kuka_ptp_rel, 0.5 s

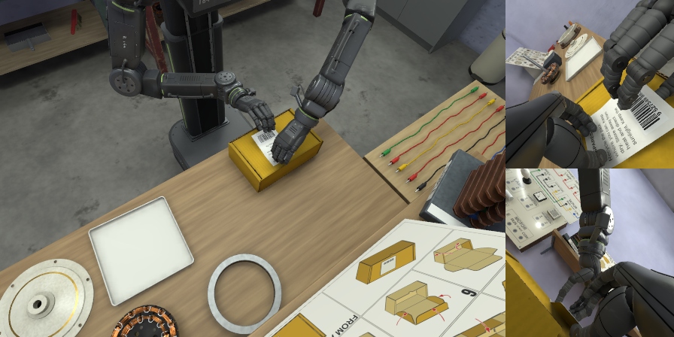R joints -2 24 -51 114 96 53 -97, 452 -66 106, 87 -7 -49, 49 14 86, 36, tips 13 13 103, 17 62 105, 3 62 106, -10 63 102, -23 64 92. L joints 87 13 -114 76 112 -31 -35, 532 -67 89, 5 0 -100, -13 99 -1, 26, tips 13 -21 104, 17 -58 105, 3 -61 105, -10 -60 102, -23 -62 92. Torso joints 754. Base. Camera 812 -419 778, -36 32 -88, 57 82 6

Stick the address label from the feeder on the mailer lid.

R: PTP_REL {A1 0.03, A2 -0.08, A3 0.28, A4 1.02, A5 0.99, A6 -0.15, A7 -1.46}
R: GRIP(44.8)
R: SET_thumb({thumb_x -1.0, thumb_y 1.6, thumb_z 1.7})
L: PTP_REL {A1 -0.11, A2 0.00, A3 0.10, A4 -0.16, A5 0.10, A6 -0.09, A7 -0.21}
L: GRIP(35.5)
L: SET_thumb({thumb_x -0.4, thumb_y 1.1, thumb_z 0.1})
L: SET_index({index_x 0.4, index_y -1.2, index_z 0.1})
L: SET_middle({middle_x 0.0, middle_y 1.0, middle_z 0.5})
